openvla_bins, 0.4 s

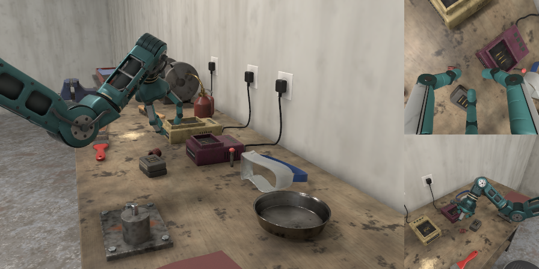R -105 -30 1034, 30 82 49, 69 17 -71, 46, tips 0 -31 153, 27 16 152, -27 16 153. Camera 393, -1 -95 -30

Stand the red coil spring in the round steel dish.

117 132 136 134 88 86 80 128 128 128 128 128 128 128 128 128
